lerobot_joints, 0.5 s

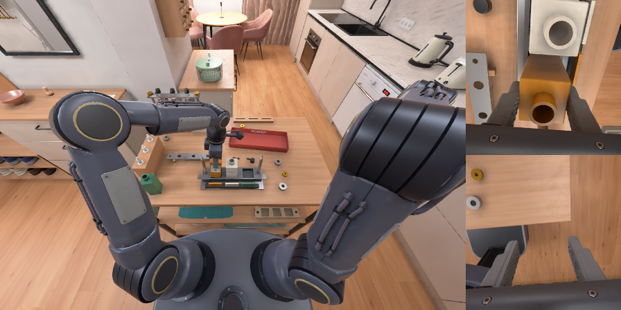R joints -53 28 -105 94 15 77 -51, 351 -420 260, 0 0 -100, 0 -100 0, 56. L joints -17 36 12 95 -29 69 134, 435 72 135, -8 9 -99, -100 -1 8, 49. Torso joints 577. Base. Head 0 53. Camera 47 -1 683, 61 0 -80, 0 -100 0
{"right_j1.pos": -53.0, "right_j2.pos": 28.2, "right_j3.pos": -104.6, "right_j4.pos": 94.1, "right_j5.pos": 14.7, "right_j6.pos": 77.5, "right_j7.pos": -50.8, "right_grip.pos": 51, "left_j1.pos": -16.8, "left_j2.pos": 36.1, "left_j3.pos": 11.8, "left_j4.pos": 95.5, "left_j5.pos": -28.9, "left_j6.pos": 68.6, "left_j7.pos": 133.8, "left_grip.pos": 44, "t1.pos": 577.5, "forward.pos": 0.0, "left.pos": 0.0, "turn_left.pos": 0.0, "pan.pos": 0.0, "tilt.pos": 52.6}

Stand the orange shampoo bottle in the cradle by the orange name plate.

{"right_j1.pos": -53.0, "right_j2.pos": 28.2, "right_j3.pos": -104.6, "right_j4.pos": 94.1, "right_j5.pos": 14.7, "right_j6.pos": 77.5, "right_j7.pos": -50.8, "right_grip.pos": 51, "left_j1.pos": -14.7, "left_j2.pos": 32.4, "left_j3.pos": 12.3, "left_j4.pos": 100.8, "left_j5.pos": -28.8, "left_j6.pos": 61.3, "left_j7.pos": 133.4, "left_grip.pos": 40, "t1.pos": 577.5, "forward.pos": 0.0, "left.pos": 0.0, "turn_left.pos": 0.0, "pan.pos": 0.1, "tilt.pos": 52.6}
